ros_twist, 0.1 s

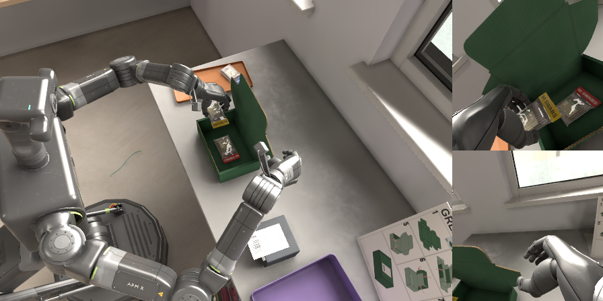R 677 -198 999, 13 70 -71, 98 -18 0, 38, tips 15 21 124, 21 73 125, 4 74 125, -13 74 121, -27 76 109. L 609 100 886, 0 0 -100, -100 7 0, 50, tips 15 -14 125, 21 -79 126, 4 -79 125, -13 -78 121, -27 -76 109. Base. Camera 350 -543 1817, 21 45 -87, 91 -41 1

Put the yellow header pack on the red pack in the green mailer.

right_twist: {linear: {x: 0.000, y: 0.000, z: 0.000}, angular: {x: 0.00, y: 0.00, z: 0.00}}
right_gripper: {position: 0.038}
right_thumb: {thumb_x: 0.000, thumb_y: 0.000, thumb_z: 0.000}
right_index: {index_x: 0.000, index_y: 0.000, index_z: 0.000}
right_middle: {middle_x: 0.000, middle_y: 0.000, middle_z: 0.000}
right_ring: {ring_x: 0.000, ring_y: 0.000, ring_z: 0.000}
right_little: {little_x: 0.000, little_y: 0.000, little_z: 0.000}
left_twist: {linear: {x: 0.003, y: -0.234, z: -0.013}, angular: {x: 0.00, y: 0.00, z: 0.00}}
left_gripper: {position: 0.035}
left_thumb: {thumb_x: 0.000, thumb_y: 0.000, thumb_z: 0.000}
left_index: {index_x: 0.000, index_y: 0.000, index_z: 0.000}
left_middle: {middle_x: 0.000, middle_y: 0.000, middle_z: 0.000}
left_ring: {ring_x: 0.000, ring_y: 0.000, ring_z: 0.000}
left_little: {little_x: 0.000, little_y: 0.000, little_z: 0.000}
cmd_vel: {linear: {x: 0.000, y: 0.000}, angular: {z: 0.00}}
